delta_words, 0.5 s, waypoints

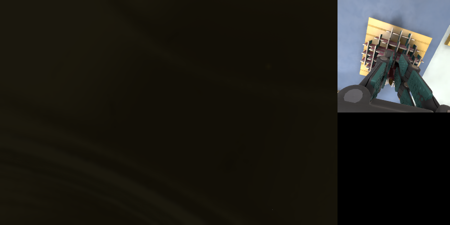R -49 302 573, 0 100 -1, 72 1 69, 16. Camera 1229, 3 53 85, 100 -6 0

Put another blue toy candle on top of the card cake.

R left 4 up 55 away 1 tipaway 0
